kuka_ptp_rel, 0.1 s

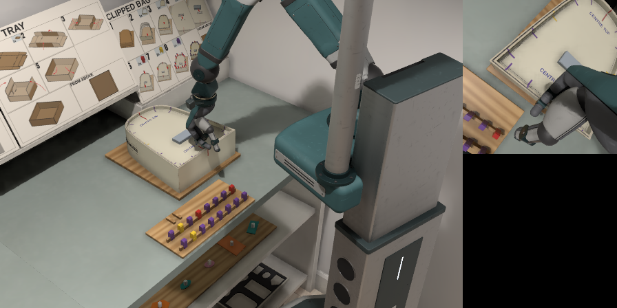R joints -32 35 121 23 19, 374 225 916, -57 -12 -81, 79 19 -58, 17, tips 21 8 124, 20 40 113, 6 40 65. Torso joints 717. Base. Camera -830 993 1979, 65 -46 -60, -57 -82 1

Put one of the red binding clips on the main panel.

PTP_REL {A1 -1.19, A2 0.84, A3 4.01, A4 -6.77, A5 0.75}
GRIP(16.8)
